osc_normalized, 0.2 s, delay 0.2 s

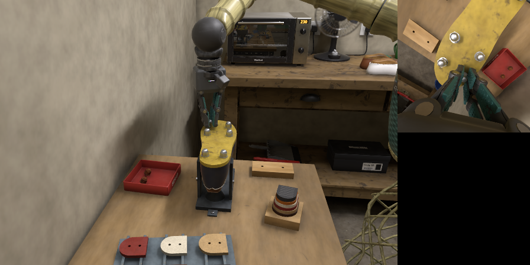R 688 49 174, 0 0 -100, 93 37 -1, 11. Camera 547 927 535, 18 -89 -41, -98 -19 -2

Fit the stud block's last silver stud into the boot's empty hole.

[-0.002, 0.006, -0.013, 0.003, 0.005, 0.049, 0.59]
